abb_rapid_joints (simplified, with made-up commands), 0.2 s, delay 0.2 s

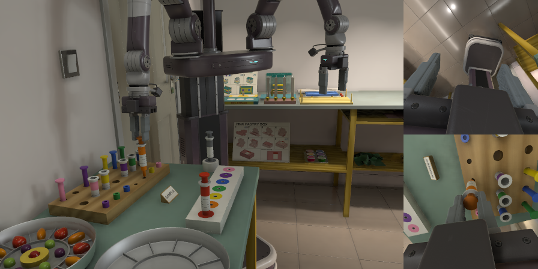R joints 53 37 30 99 1 8 -2, 290 -494 171, 7 -8 -99, -79 -61 0, 23. L joints 2 28 24 101 0 27 -2, 437 202 251, 0 0 -100, 0 -100 0, 94. Torso joints 870. Base. Camera 1252 -848 450, -83 49 -27, 52 85 -5
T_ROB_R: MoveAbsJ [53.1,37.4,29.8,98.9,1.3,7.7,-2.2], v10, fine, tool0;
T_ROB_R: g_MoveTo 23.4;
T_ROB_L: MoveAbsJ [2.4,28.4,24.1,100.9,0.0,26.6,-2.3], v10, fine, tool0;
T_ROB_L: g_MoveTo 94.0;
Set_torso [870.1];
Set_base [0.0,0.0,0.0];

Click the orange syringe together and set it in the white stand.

T_ROB_R: MoveAbsJ [43.2,39.9,25.8,93.0,-0.3,15.3,-0.5], v300, fine, tool0;
T_ROB_R: g_MoveTo 16.3;
T_ROB_L: MoveAbsJ [2.4,28.6,24.1,100.7,0.0,26.5,-2.4], v20, fine, tool0;
Set_base [-0.1,0.1,0.0];
